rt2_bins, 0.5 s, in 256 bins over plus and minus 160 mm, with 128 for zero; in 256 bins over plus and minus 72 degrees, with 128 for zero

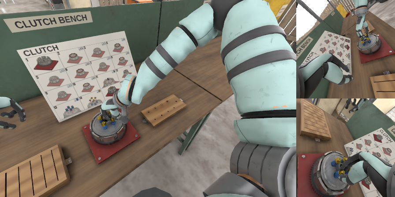R 439 -79 126, 0 -1 -100, 74 67 0, 13, tips 11 26 104, 20 50 104, 6 53 106. L 477 175 221, 0 -1 -100, -61 79 -1, 5, tips 13 -27 105, 13 -52 106, 6 -37 62. Base. Head -29 41. Camera 117 -42 550, 60 -37 -71, -48 -87 5

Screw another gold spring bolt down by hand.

0 128 129 128 128 128 234 214 129 126 128 128 128 129 127 123 127 128 129 128 128 128 128 239 128 128 128 128 128 128 128 128 128 128 128 128 128 128
